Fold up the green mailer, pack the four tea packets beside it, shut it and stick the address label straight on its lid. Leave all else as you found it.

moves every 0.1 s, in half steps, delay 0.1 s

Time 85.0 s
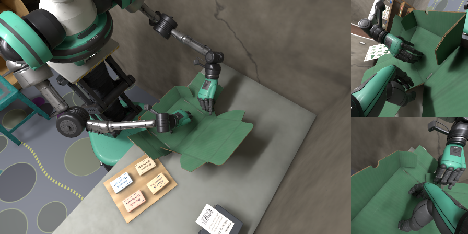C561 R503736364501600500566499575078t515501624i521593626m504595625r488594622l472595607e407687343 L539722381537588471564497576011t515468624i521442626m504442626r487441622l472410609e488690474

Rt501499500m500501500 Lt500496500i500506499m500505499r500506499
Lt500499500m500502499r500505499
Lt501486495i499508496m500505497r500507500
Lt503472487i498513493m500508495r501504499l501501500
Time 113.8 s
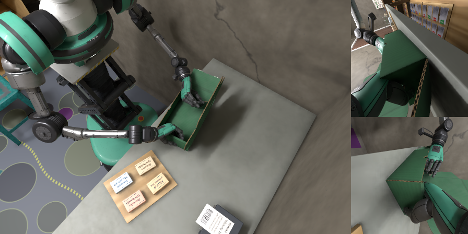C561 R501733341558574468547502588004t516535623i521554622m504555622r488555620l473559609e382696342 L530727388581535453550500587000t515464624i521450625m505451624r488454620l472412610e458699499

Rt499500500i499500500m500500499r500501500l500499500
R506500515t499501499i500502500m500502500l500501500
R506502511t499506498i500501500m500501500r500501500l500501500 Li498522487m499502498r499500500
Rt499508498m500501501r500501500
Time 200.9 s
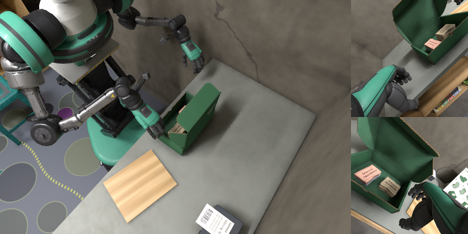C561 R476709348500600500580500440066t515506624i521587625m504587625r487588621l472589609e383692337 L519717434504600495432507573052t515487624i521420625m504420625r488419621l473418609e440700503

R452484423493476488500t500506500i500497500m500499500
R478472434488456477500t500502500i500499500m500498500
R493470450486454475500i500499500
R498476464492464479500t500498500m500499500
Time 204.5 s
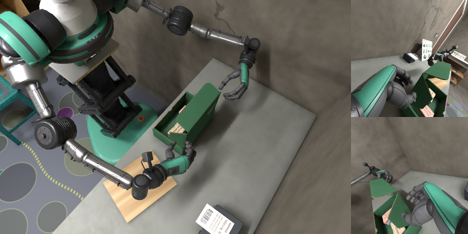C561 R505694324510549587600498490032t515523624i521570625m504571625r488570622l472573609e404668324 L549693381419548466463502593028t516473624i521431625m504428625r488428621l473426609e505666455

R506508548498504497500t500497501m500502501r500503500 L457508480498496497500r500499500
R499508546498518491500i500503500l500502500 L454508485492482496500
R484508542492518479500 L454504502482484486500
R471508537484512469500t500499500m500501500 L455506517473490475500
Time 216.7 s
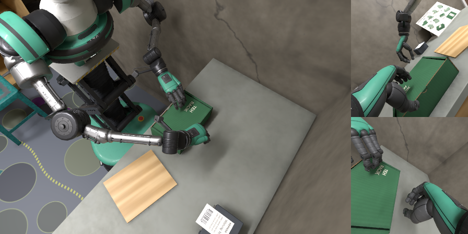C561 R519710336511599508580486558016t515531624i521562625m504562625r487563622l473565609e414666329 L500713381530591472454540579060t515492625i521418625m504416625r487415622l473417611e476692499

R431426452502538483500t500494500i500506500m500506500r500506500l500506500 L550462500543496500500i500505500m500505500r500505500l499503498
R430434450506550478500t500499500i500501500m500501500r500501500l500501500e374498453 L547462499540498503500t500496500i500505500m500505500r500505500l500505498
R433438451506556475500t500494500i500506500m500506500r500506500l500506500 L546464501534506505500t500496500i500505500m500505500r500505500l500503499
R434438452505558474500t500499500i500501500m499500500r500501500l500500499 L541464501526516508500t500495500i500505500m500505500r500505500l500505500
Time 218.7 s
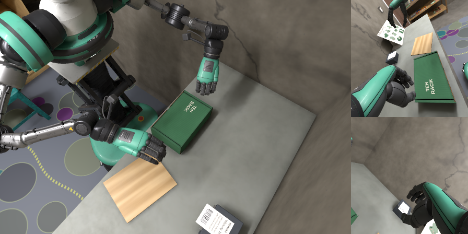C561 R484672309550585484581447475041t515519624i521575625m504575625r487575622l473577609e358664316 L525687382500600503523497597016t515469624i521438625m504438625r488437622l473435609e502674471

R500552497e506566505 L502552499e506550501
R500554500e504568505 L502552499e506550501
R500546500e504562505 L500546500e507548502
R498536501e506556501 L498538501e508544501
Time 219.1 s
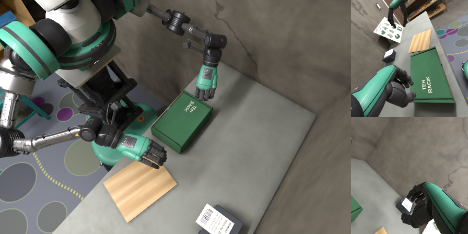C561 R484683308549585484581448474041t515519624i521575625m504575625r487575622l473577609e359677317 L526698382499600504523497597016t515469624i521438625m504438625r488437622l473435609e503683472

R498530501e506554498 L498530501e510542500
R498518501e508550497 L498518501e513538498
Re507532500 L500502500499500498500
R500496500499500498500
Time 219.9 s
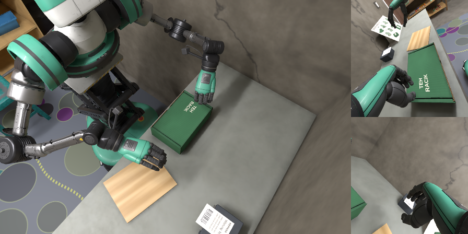C561 R484689309550585483581447474041t515519624i521575625m504575625r487575622l473577609e361690317 L525704382500600503523497597016t515469624i521438625m504438625r488437622l473435609e506693472

R504502505502496499500
R511504514500488497500
R522506526501480494500
R535504536500472490500e517512502
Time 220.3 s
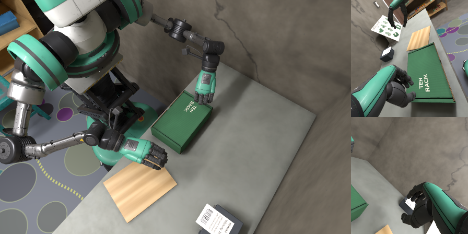C561 R485690310552584486581447477041t515519624i521575625m504575625r487575622l473577609e361690317 L526704382500600503523497597016t515469624i521438625m504438625r488437622l473435609e506693472

R543500543501466484500e521514504
R548494547502464476500e522514503
R551484547502466466500e525514503
R553476537503472458500e529516505
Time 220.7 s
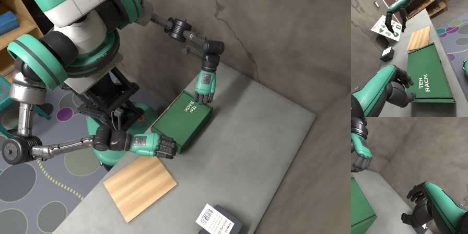C561 R494689320563578500578437496041t515519624i521575625m504575625r487575622l473577609e365693318 L526704382500600503523497597016t515469624i521438625m504438625r488437622l473435609e506693472

R554468519502484453500e534514505
R554468499504498452500e536514505
R553472477505512454500
R549482453506528458500e539512508
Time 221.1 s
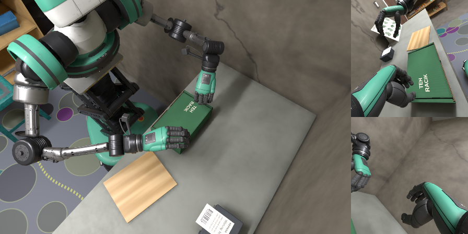C561 R507682324584554510553416503041t515519624i521575625m504575625r487575622l473577609e373696319 L525704382500600503523497597016t515469624i521438625m504438625r488437622l473435609e506693472

R544500432504540469500e540512510
R537522419504550482500e539510508
R528542414505556496500e536508508
R518558418505556506500e533506507
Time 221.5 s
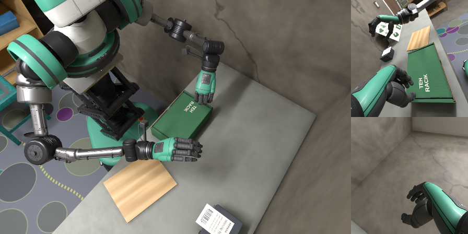C561 R517681310594533487531406489041t515519624i521575625m504575625r487575622l473577609e381698320 L526704382500600503523497597016t515469624i521438625m504438625r488437622l473435609e506693472

R509566426504552515500e530502507
R501568439503544520500e526502505
R497560452501536522500e521502504
R493552468502528519500e515502504
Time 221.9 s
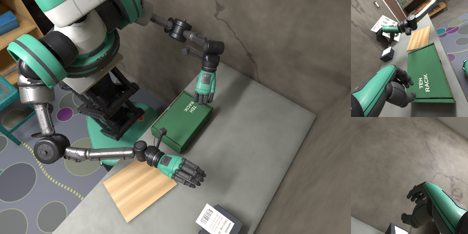C561 R519695293579542455533409474041t515519624i521575625m504575625r487575622l473577609e388699322 L526704382500600503523497597016t515469624i521438625m504438625r488437622l473435609e506693472

R494534479501518514500
R496516491
R499504498500502503500
hold
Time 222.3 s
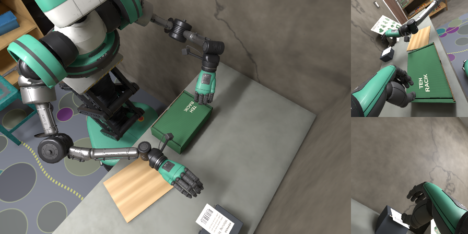C561 R517704287567550445538413468041t515519624i521575625m504575625r487575622l473577609e390699322 L526704382500600503523497597016t515469624i521438625m504438625r488437622l473435609e506693472

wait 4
R498498501
hold
hold
R499498498
hold
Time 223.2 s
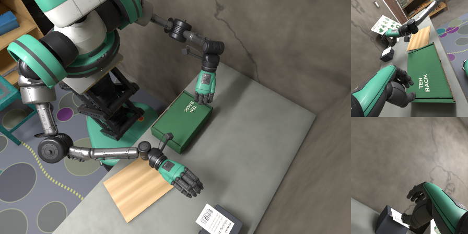C561 R517704287567550445538413468041t515519624i521575625m504575625r487575622l473577609e390699322 L526704382500600503523497597016t515469624i521438625m504438625r488437622l473435609e506693472

R499500498
R503516488
R504536472499502498500
R507552460
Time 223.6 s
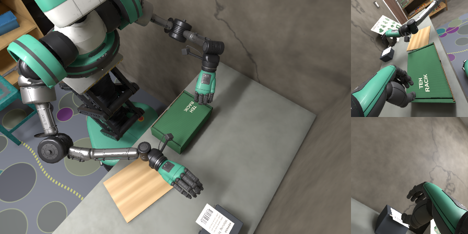C561 R517705286567550444539413468041t515519624i521575625m504575625r487575622l473577609e390699322 L525704382500600503523497597016t515469624i521438625m504438625r488437622l473435609e506693472

R509560456498500497500
R512552453
R516540458t500501500r500499500l500499500
R521522464i500499500m500499500
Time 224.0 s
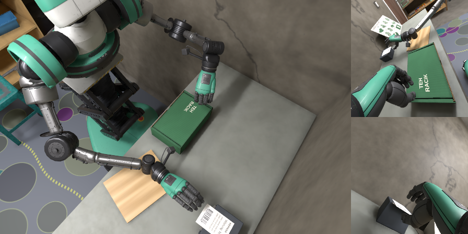C561 R519716277567548443537412470041t515519624i521575625m504575625r487575622l473577609e395701325 L526704382500600503523497597016t515469624i521438625m504438625r488437622l473435609e506693472

R523510468499502498500t500502500i500498500m500498500r500498500l500498500
R524502469t501505500m500499500l500499500
R525500473t500501500m500499500
R515500484
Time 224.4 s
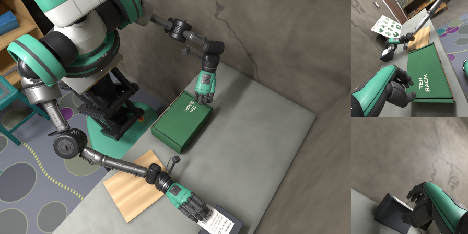C561 R524720269567547443536412470038t515521624i521573625m504574625r487574622l473576609e404699327 L526704382500600503523497597016t515469624i521438625m504438625r488437622l473435609e506693472

R505498494
hold
Rt500502500i500498500m500498500r500497500l500498500
Rt500505500i500495500m500495500r500494500l500495500
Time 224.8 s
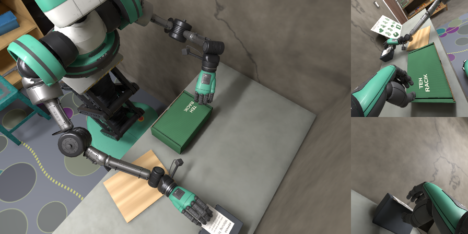C561 R526720267567547443536412470037t515521624i521573625m504573625r487573622l473576609e408697327 L526704382500600503523497597016t515469624i521438625m504438625r488437622l473435609e506693472

Ri500495500
Rt500505500i500495500m500495500r500494500l500495500
Rt500504500i500495500m500495500r500494500l500495500
Rt500504500i500495500m500495500r500494500l500495500
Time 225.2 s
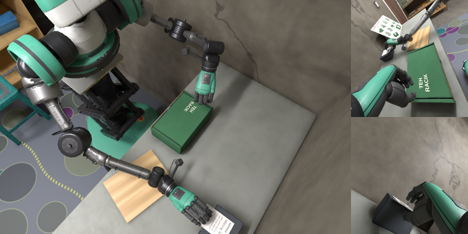C561 R526720267567547443536412470028t515526624i521568625m504568625r487567622l473571609e408697327 L526704382500600503523497597016t515469624i521438625m504438625r488437622l473435609e506693472

Rt500505500i500495500m500495500r500494500l500495500
Rt500505500i500495500m500495500r500494500l500495500
Rt500505500i500495500m500495500r500494500l500495500
Rt500505500i500495500m500495500r500494500l500495500
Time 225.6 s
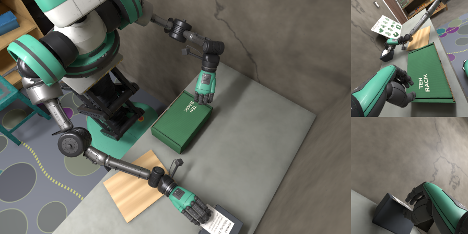C561 R526720267567547443536412470016t515531625i521562626m504562625r487560622l472564609e408697327 L526704382500600503523497597016t515469624i521438625m504438625r488437622l473435609e506693472

Rt500505500i500494500m500495500r500494500l500495500
Rt500505500i500494500m500495500r500495500l500495500
Rt500505500i500494500m500495500l500495500
Rt500505500i500495500m500495500l500495500
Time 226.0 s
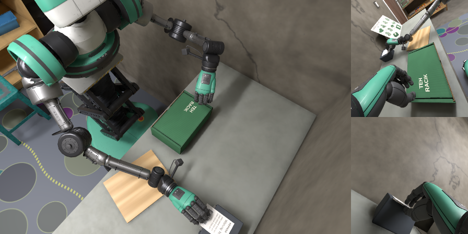C561 R526720267567547443536412470004t515537625i521555626m504556625r487553622l472558609e408697327 L526704382500600503523497597016t515469624i521438625m504438625r488437622l473435609e506693472

Rt500502499i500498499m500499499r500498499l500494500
Rt500507498i500496498m500499499l500495500
R500502500t501511496i499494497m500498498r501497499
Rt501513495i499493497
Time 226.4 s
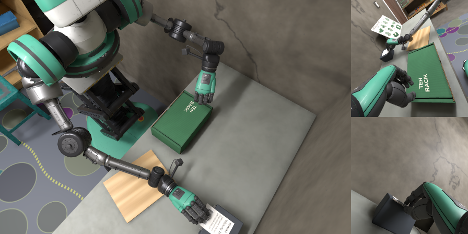C561 R526720267567547443536412470000t515538625i521553626m504553625r487551622l472552609e408697327 L526704382500600503523497597016t515469624i521438625m504438625r488437622l473435609e506693472

Rr501497499
R498498501t501513495i499492497m501496498l500498500
R497496502t501512496
R494488505
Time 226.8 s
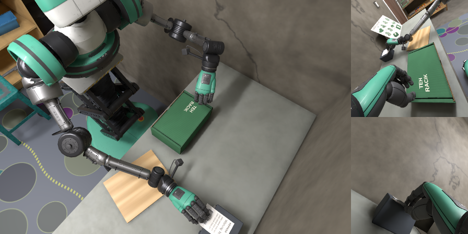C561 R526720267567547443536412470000t515540624i521552625m504553625r488552622l472550609e408697327 L526704382500600503523497597016t515469624i521438625m504438625r488437622l473435609e506693472

R489478508i500492497m500497499
R482472513r500497498e469502486
R481468514
R478464517
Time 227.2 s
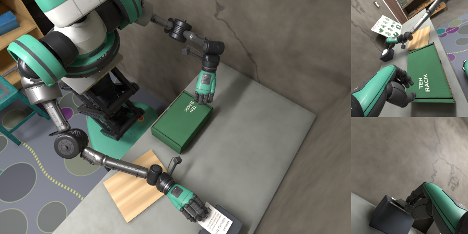C561 R524716268567547443536412470000t515542624i521552626m504553625r488550621l472548609e403698326 L526704382500600503523497597016t515469624i521438625m504438625r488437622l473435609e506693472

R476460521
R475458524m500496498r500501501
R476456528499498498500
R478452537498498497500
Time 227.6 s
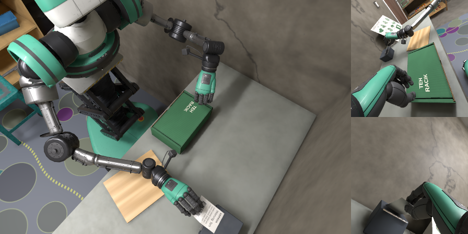C561 R519708273567547443536412470000t515542624i521552626m504553625r488548620l472548609e395698323 L526704382500600503523497597016t515469624i521438625m504438625r488437622l473435609e506693472

R480450550496500495500
R483456563496500495500
R484466575495500496500
R483480590
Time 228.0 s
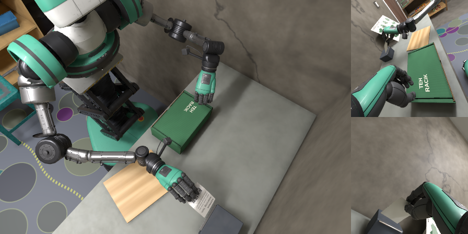C561 R515698283569544442534410472000t515541624i521552626m504553625r488549621l472548609e388699321 L526704382500600503523497597016t515469624i521438625m504438625r488437622l473435609e506693472

R481494604496500501500
R480502610
R483504610496498501500
R483504610494498502500e503520520
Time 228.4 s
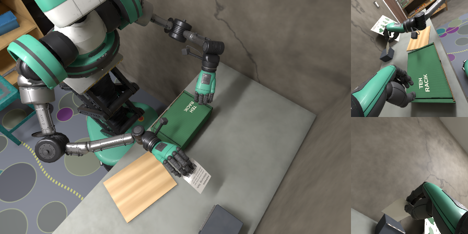C561 R511695304569542441534409474000t515541624i521552626m504553625r488549621l472548609e385703324 L526704382500600503523497597016t515469624i521438625m504438625r488437622l473435609e506693472

R482504612495500504500
R482502612497500502500
R483504610496498501500
R482502609494498502500
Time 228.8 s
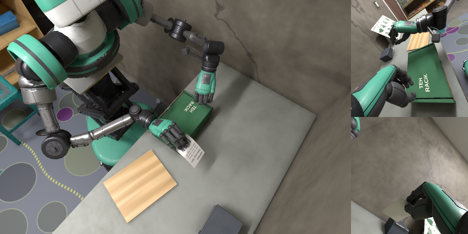C561 R507696328568542440535409477000t515541624i521552626m504553625r488549621l472548609e386708330 L526704382500600503523497597016t515469624i521438625m504438625r488437622l473435609e506693472

R482502609
R482502609497500502500
R482504606495500504500e525524546
R485504589
